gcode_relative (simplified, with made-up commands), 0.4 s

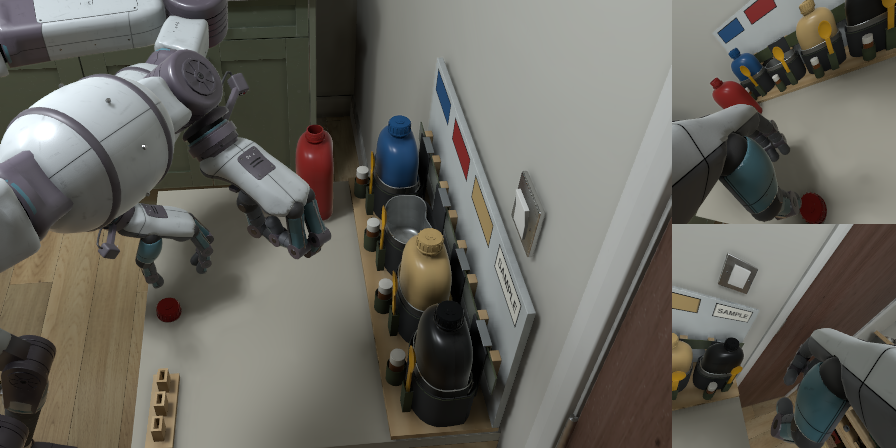R 733 -156 365, 12 -9 -99, 82 -55 15, 11, tips 24 36 133, 26 80 136, 9 54 93. L 514 27 104, 1 0 -100, -82 -57 -1, 57, tips 21 -19 153, 33 -97 155, 9 -97 155. Base. Camera 816 -847 1102, -2 71 -70, 100 4 1

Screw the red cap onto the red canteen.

T1 G91 G1 X0.0 Y0.0 Z0.0 A0.0 B0.0 C0.0 S11.0
T2 G91 G1 X-20.8 Y-10.8 Z-40.0 A0.1 B0.3 C3.6 S57.7
